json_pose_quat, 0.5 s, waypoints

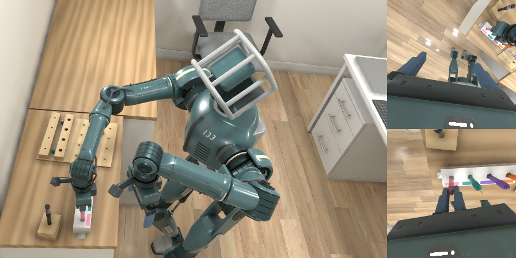R 533 21 136, 0 0 -100, -18 -98 0, 12. L 440 254 451, 0 0 -100, 0 -100 0, 110. Base. Camera 734 791 1428, -41 -55 -72, -89 42 19
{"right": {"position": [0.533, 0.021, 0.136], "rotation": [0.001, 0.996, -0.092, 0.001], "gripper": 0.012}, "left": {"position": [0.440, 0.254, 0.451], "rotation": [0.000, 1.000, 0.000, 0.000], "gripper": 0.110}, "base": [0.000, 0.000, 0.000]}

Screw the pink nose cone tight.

{"right": {"rotation": [0.001, 0.863, -0.505, 0.000], "gripper": 0.000}, "left": {"position": [0.439, 0.253, 0.450]}}
